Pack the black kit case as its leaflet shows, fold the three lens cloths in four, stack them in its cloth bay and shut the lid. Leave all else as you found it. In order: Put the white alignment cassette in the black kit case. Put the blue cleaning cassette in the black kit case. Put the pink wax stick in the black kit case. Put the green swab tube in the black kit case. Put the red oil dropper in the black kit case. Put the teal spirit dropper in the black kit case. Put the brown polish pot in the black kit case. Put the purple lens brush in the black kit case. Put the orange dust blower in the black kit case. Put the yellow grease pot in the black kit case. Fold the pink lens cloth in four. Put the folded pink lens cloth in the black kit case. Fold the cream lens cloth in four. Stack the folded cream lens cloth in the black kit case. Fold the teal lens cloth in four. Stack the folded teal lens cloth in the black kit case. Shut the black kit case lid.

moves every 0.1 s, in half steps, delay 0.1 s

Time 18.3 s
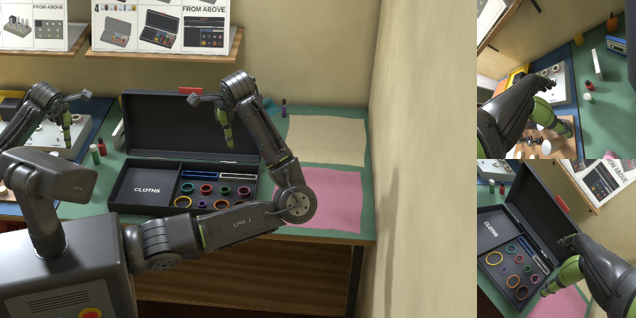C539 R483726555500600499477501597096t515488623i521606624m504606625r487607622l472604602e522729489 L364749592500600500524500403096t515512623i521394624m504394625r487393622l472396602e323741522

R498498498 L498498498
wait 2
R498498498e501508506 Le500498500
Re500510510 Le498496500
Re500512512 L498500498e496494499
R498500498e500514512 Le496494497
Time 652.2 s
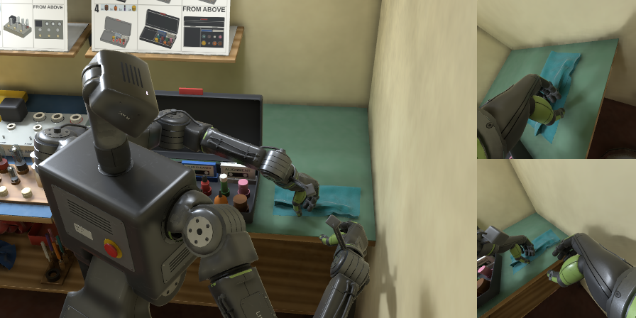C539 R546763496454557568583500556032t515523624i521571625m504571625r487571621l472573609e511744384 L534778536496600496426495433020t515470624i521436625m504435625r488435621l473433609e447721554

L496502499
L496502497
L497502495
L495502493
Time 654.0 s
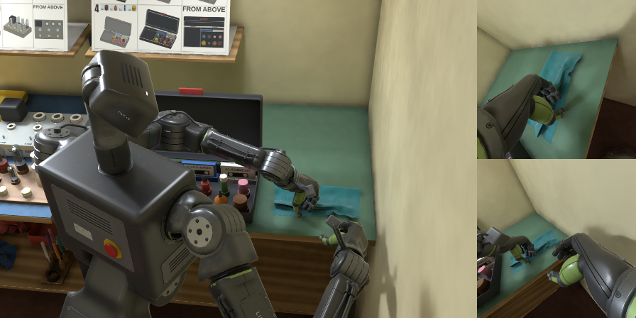C539 R546763496454557568583500556032t515523624i521571625m504571625r487571621l472573609e511744384 L534779536496600496426495433019t515470624i521435625m505437625r488435621l473433609e447722553

L499502516
L497500516m499496501
L498500514
L500502514
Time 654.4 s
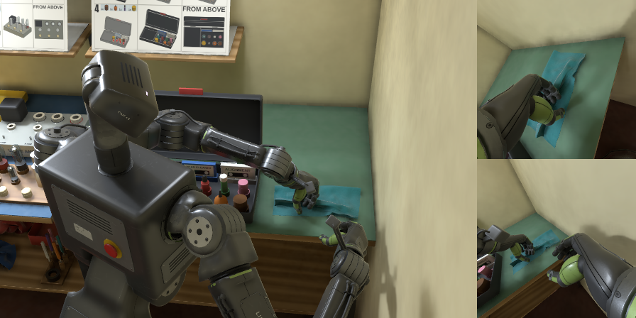C539 R546763496454557568583500556032t515523624i521571625m504571625r487571621l472573609e511744384 L534779539496600496426495433019t515470624i521436625m504437625r488435621l473433609e446722554

L500502512m500496502
L499500508
L497500506m500495502
L497502504
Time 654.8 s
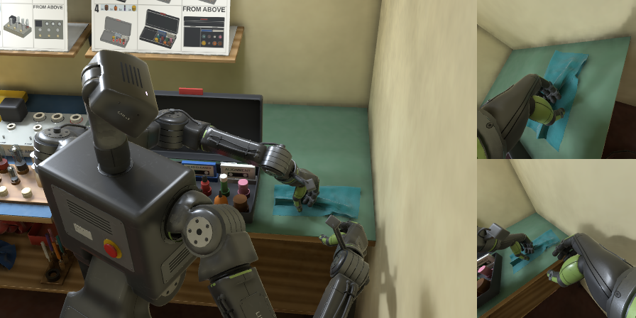C539 R546763496454557568583500556032t515523624i521571625m504571625r487571621l472573609e511744384 L534779541497600496426495433019t515470624i521436625m504436625r488435621l473433609e446722555

Lm499495502
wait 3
L498498500
L498496502t500501500i500499500m500494502r500499500l500499500
L498488502m500494502
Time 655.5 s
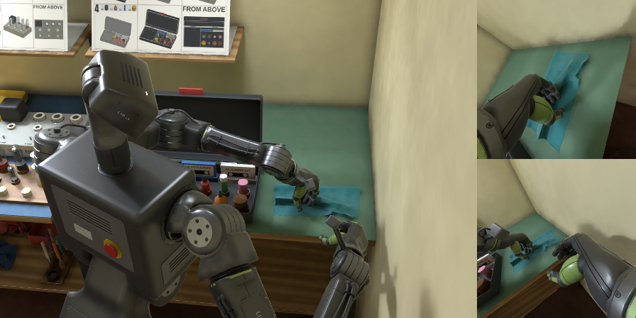C539 R546763496454557568583500556032t515523624i521571625m504571625r487571621l472573609e511744384 L535779541497600497426495433020t515470624i521436625m504436625r488435621l473433609e446721555

L498480502500502500500t500503500i500497500m500493501r500497500l500497500
L497472504500508500500m500498500
L495466507500514500500t500505500i500495500m500499498r500496500l500496500
L493468509500520498500m500501498r500497500
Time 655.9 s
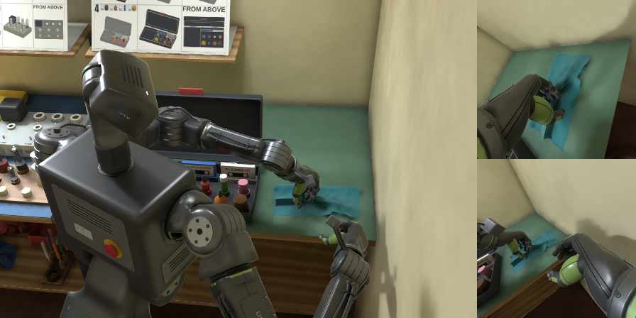C539 R546763496454557568583500556032t515523624i521571625m504571625r487571621l472573609e511744384 L534775542496600497424495435027t515473624i521433625m504429627r488433621l473431609e445720556

L493474509503526496500t500506500i500495500m500498499r500495500l500495500
L492480513503528496500r500496500
L492486513500530498500t500506500i500495500m500495500r500494500l500494500
L492494513500530498500i500496500
